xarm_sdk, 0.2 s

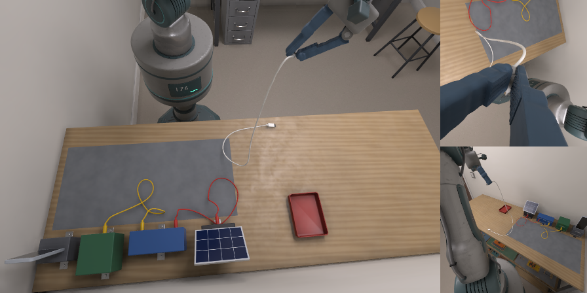R 499 199 479, -2 -55 -84, -75 -55 38, 4. Base. Camera 815 -99 852, -37 17 -91, 33 94 4
arm.set_servo_cartesian([499.3, 199.2, 478.7, 155.8, -23.7, -43.6])
arm.set_gripper_position(42)
base.move(0.0, 0.0, 0.0)

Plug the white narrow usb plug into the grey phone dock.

arm.set_servo_cartesian([499.5, 199.2, 478.8, 155.8, -23.7, -43.6])
arm.set_gripper_position(45)
base.move(-0.1, -0.2, 0.0)
